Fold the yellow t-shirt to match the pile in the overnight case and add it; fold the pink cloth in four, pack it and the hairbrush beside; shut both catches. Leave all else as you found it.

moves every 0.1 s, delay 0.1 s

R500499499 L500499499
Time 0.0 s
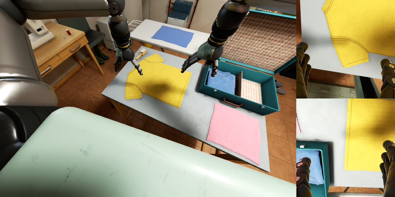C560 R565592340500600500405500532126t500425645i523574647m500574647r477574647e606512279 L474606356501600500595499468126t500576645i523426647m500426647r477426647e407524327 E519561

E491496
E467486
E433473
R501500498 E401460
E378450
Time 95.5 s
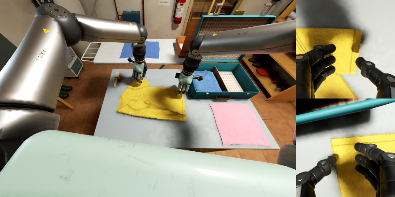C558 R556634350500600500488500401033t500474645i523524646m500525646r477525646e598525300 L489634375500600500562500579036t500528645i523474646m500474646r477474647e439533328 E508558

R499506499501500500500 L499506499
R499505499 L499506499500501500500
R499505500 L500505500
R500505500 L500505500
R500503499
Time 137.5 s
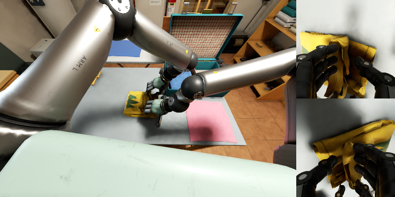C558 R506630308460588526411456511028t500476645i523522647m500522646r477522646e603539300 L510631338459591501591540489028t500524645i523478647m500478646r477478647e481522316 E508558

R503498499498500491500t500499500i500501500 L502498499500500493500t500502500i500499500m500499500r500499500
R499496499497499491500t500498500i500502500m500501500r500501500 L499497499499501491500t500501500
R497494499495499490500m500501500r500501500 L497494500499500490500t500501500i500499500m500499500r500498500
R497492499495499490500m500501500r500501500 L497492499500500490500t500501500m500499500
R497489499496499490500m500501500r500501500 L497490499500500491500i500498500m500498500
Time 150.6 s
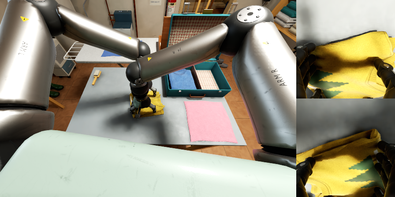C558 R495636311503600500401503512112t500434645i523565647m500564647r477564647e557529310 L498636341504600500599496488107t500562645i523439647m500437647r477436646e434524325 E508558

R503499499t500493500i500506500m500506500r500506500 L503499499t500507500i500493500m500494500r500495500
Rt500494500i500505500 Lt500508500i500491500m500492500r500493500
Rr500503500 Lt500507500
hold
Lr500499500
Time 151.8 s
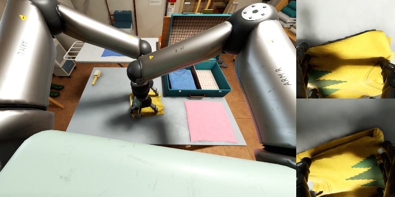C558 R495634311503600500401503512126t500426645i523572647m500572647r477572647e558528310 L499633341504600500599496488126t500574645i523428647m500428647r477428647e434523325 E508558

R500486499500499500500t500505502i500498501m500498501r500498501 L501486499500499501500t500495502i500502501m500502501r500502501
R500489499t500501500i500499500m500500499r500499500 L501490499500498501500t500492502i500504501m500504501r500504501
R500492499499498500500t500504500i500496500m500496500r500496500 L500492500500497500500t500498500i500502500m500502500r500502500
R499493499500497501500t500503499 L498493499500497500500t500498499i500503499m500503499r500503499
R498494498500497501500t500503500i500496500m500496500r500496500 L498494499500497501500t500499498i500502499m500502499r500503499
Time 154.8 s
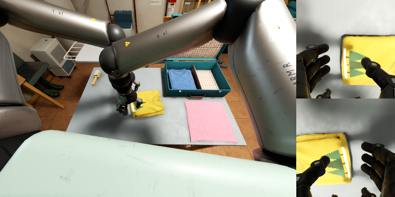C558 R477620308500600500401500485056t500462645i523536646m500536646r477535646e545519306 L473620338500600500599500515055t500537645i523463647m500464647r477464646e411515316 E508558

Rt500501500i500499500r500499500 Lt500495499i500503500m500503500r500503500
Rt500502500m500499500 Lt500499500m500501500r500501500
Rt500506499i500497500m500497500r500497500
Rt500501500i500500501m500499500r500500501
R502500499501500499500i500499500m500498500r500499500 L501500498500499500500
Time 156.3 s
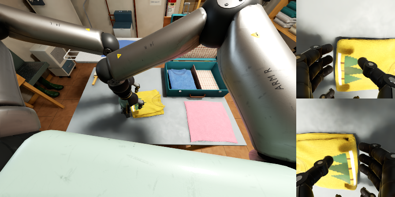C558 R481627309513599503403513481045t500468645i523531647m500531647r477531647e538521305 L475627338512599502597487519044t500531645i523469647m500469647r477469647e404523315 E508558

R501511499501499496500 L501511499501498496500
R501511499500499497500 L501511498501499497500
R502512499 L501511498501500498500
R501511499501500499500e497513503 L501511499
R501510499e497515503 L501510499500500499500
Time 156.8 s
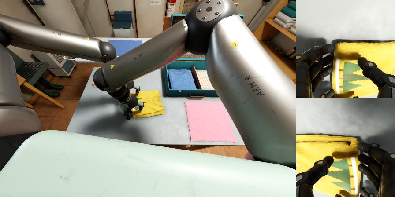C558 R482634309519598504404520480044t500468645i523530647m500531647r477530647e532525304 L476634338519598504596481521044t500531645i523470647m500470647r477470647e401527315 E508558

R501508498e499513503 L501508499
R501506499 L500506499
R501504499 L500504499
hold
hold
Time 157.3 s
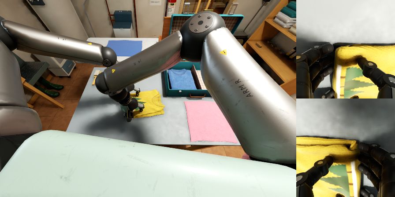C558 R482638309520598505404521480044t500468645i523530647m500530647r477530647e531530305 L476638338520598504596480521044t500531645i523470647m500470647r477470647e401530316 E508558

hold
Lt500501500
Ri500501500
R501501499 L502500499
R501501499500500501500m500499500 L502501499500500501500
R502501499500500502500 L501501499500500502500
R502501499499500502500 L501501499
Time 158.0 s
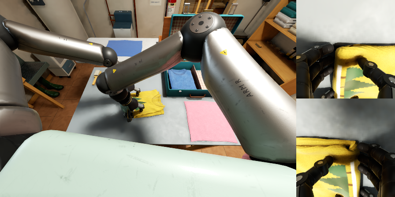C558 R482638309519598505404519480043t500468645i523529646m500530646r477530646e532531306 L476638338519598504596481521044t500532645i523470647m500470646r477470646e401530316 E508558

R501501499499500502500 L501501499499500502500i500499500
hold
R501502499500499501500 L501501499500500502500
R501501499500500501500t500501500i500500501r500499500 L501501499t500499500i500500501
R502501499500500501500t500505499i500498500m500498500r500498500 Lt500495499i500502500m500502500r500502500
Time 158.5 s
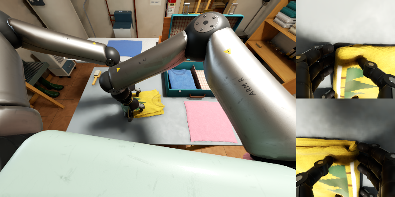C558 R482639309516599504404516479042t500468645i523529646m500529646r477529646e534531307 L476639338515599504596484521044t500532645i523470646m500470646r477470646e404529317 E508558

Rt500509498i500496499m500496499r500496499 L502501499t500491498i500504499m500504499r500504499
Rt500510498i500495499m500495499r500495499 Lt500488497i500506499m500506499r500506499
Rt500511497i500494499m500494499r500494499 Lt500491498
R502500499t500508499 Lt500490498i500506499m500506499r500506499
R502501499t500503500i500497500m500497500 L501500499t500495500i500504500m500504500r500504500
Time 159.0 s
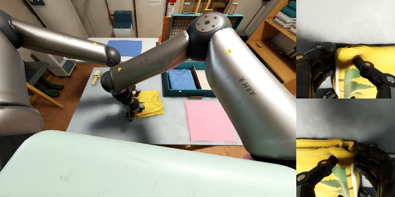C558 R483639309515599504403516479029t500478643i523524645m500524646r477524645e535531307 L476639338516599504596484521030t500523643i523475646m500475646r477475646e404529318 E508558

Rr500498501 L501501499t500498500i500502500m500502500r500502500
Rt500499501i500499501m500499501r500499501 Lt500500501r500501501
Rt500499501 Lt500501501m500500501
R501501499t500499501 L500501499i500500501r500500501
Lt500502501
Rt500499500
Rt500498500i500501500m500501500r500501500 L501502499t500503501i500499500m500498500r500498500
R502502499t500496500i500503500m500502500r500503500 Lt500505501i500497500m500497500r500497500
Rt500496501m500503501 L501501499m500496500r500496500
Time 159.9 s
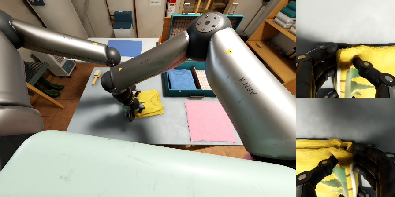C558 R483639310515599504403516479027t500477644i523522646m500522646r477522646e536531307 L477639339516599504596484521026t500522644i523478646m500478646r477478646e404530318 E508558

R502501499t500496501i500504501m500503501r500503501 Lt500505502i500496501
Rm500503501r500503501 Lt500505502m500497501r500496501
Rt500500501i500501500m500501500r500501500 L501501499t500502502i500499501m500500501r500499501
Rt500504499i500499500m500498500r500498500 Lt500502501
R502501499t500508498i500497499m500497499r500497499
Rt500507498i500497500 Lt500501500
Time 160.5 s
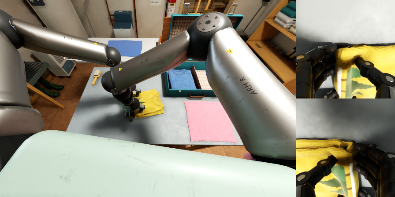C558 R483639310515599504403516479031t500475645i523524646m500524646r477524646e536531307 L477639339516599504596484521032t500526645i523476647m500476647r477476647e405530318 E508558

Rt500509497i500496499m500495499r500495499 L502501499t500499500i500501500r500501500
R501501499t500508498i500496500 Lt500495498i500502499m500502499r500502499
L502501499t500491498i500505499m500504499r500504499
R501501499t500504500m500497500 Lt500490498i500505499m500505499r500505499
Rt500501500m500498500r500499500 Lt500492498
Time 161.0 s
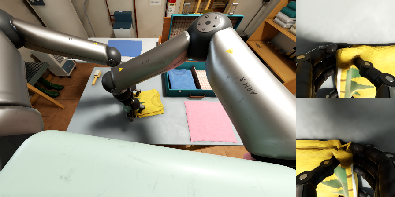C558 R484639309515599504403516479020t500482643i523520645m500520645r477520645e536531307 L477639338516599504596484521028t500523644i523478646m500477646r477477646e405530318 E508558

Rt500500501i500500501m500499501 L500501499t500495499
Rt500499501r500500501 Lt500498500m500502500
Rt500498501 Lt500500501m500501500
L500501499
Lt500501501i500500501r500500501
Rt500499501 Lm500500501
R502501500t500498501i500502500m500501500 L501502499t500502501i500499501m500499501r500499501
Ri500501500 Lm500500501r500501500
R503502500 L502501500t500502501
Ri500501501r500501501 Li500501500
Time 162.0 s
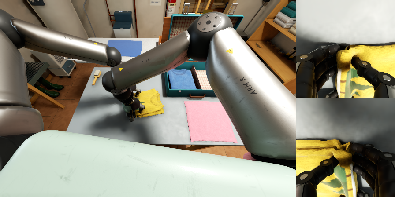C558 R484639310515599504403516479021t500480644i523519646m500519646r477520646e536531308 L477639339516599504596484521021t500519644i523481647m500480647r477480647e405530318 E508558

R503501499t500503500i500499500m500498500r500498500 Lt500497499i500503499m500503499r500502499
Rt500508498i500496499m500496499r500496499 L502501499t500492498i500506499m500505499r500505499
Rt500511496i500494498m500493498r500493498 Lt500490497i500506498m500506498r500506498
R502501499t500510496i500494498 Lt500490496i500506498m500506498
R502501499t500509497i500495499m500494499r500495499 L501501499t500491497i500505499r500505499
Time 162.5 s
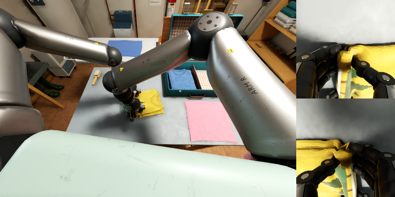C558 R484639310515599504403516479017t500483643i523518646m500518646r477517646e537531307 L478639339516599504596484521015t500516643i523485646m500483646r477484646e405530318 E508558

Rr500496499 Lm500504499
R501501499m500495499 L501501499m500504499
Rt500507498i500497499r500496499 Lt500494498i500502499r500503499
Rm500494498 L501502499i500502499m500505499r500503499
R502501499i500497499
Ri500496499 L501501499
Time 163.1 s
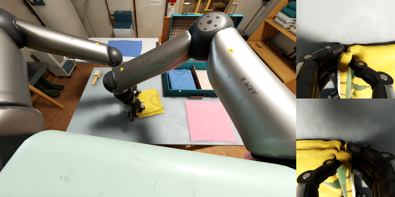C558 R485639310516599504403516479012t500486643i523515645m500516646r477514645e537531308 L478639339516599504596484521008t500512642i523489645m500486645r477487645e406530319 E508558

Rt500507498
R502502499 Li500502500r500503500
L502502499
R502501499t500507498 L502501499
L502501499t500494498r500503499
R503501499r500497499 Lm500505499
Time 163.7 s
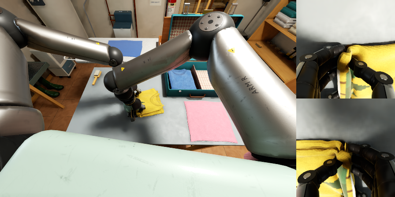C558 R485639310516599504403516479011t500487643i523514645m500516646r477513645e537531308 L479639339516599504596484521007t500511642i523490645m500486645r477488645e406530319 E508558

Rt500507497 L502501499
Li500502499r500503499
Lt500494498
Ri500496499
hold
hold
Rm500493498
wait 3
R503498499 L503497499499500501500
R506493499499500501500 L505493500499500502500
R509486500499500502500 L508486501500500502500r500503499
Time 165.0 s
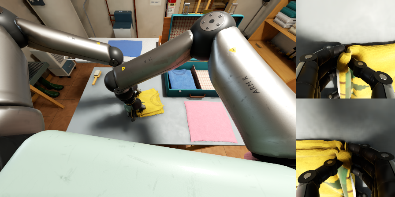C558 R486639310515599504403516479010t500488642i523514645m500516646r477513645e538531308 L479639339515599503596485521006t500510642i523490645m500486646r477488645e407529319 E508558

R511480501499500503500 L511480501500501503500t500494498r500503499
R512475501499500504500 L514476500499501504500m500506498
R515473501499500504500 L515473501499500504500i500502499
R516473501499500503500e527479497 L516472502499500504500t500494498r500503499
R517474501499501503500e523472492 L517474502500500504500i500503499
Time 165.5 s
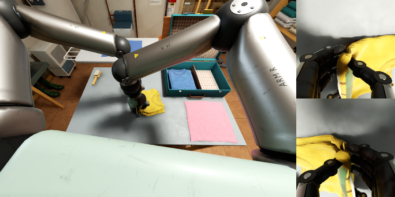C558 R491628311510600502403510479010t500488642i523513645m500516646r477513645e550524308 L485628339510600502597490521006t500510642i523490645m500486646r477489645e414523320 E508558

R518475502499501503500e525473491 L518475502500500503500
R519476502499500503500e529482493 L519475502499500503500
R520476502499500503500 L520476503499500503500
R520476502499500503500 L521476503500500503500
R519475502 L519475502500500503500
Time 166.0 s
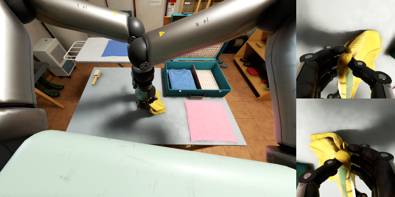C558 R501614312504600501402504479010t500488642i523513645m500516646r477513645e565512304 L494614341504600500598496521006t500510642i523490645m500486646r477489645e426514320 E508558

R518475502500499502500 L517475502500499502500
R517474502500498501500 L514474502500498501500
R516474503500497499500 L513473502500497500500e513486494
R514474504500496498500 L511473502500496499500e508486494
R514473504500496497500e505476483 L510474503501496498500e505489495
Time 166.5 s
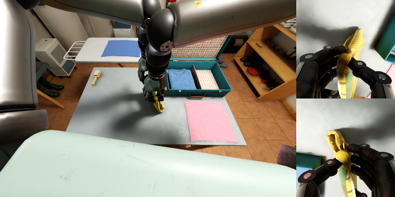C558 R510601314501600500403501476010t500488642i523513645m500516646r477513645e577505298 L503601343501600500597499523006t500510642i523490645m500486646r477489645e435507318 E508558

R513473504501496497500e501471479 L509474504501496497500e503491495
R512473505501495497500r500497499e501476481 L508473504501494497500e503486491
R512477506501493497500e501484486 L504476503502492497500e500484489
R510483506502491497500 L501481503502491497500e496489492
R509488506503489497500 L498486502503490497500
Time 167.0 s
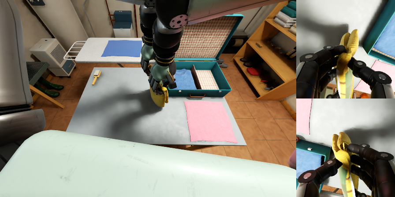C558 R517587317506600502406506467010t500488642i523513645m500515646r477513645e580492289 L507587345506600502594494533006t500510642i523490645m500486646r477489645e436499314 E508558

R508490507503488497500 L496488501503488498500t500493497
R507491506503489497500 L496489500503488498500
R507491506503489498500 L497489500503489498500
R507491506504488498500 L497490500503489498500
R507491507504488498500 L497490500504488498500
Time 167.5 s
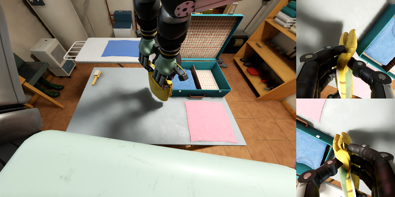C558 R522582321510599509415513449010t500488642i523513645m500515646r477513645e580488285 L506581346509599509585488552006t500510642i523491645m500486646r477489645e431497311 E508558

R507492507503488498500 L497490500504488498500
R506492507503488497500t500507498 L497491500503488498500
R506492508503489497500 L497491500503488498500e497492493
R505492508503489498500 L497492499503489498500e498488489
R505492508503488498500t500507497i500497499r500497499 L497492499503489498500e498491492
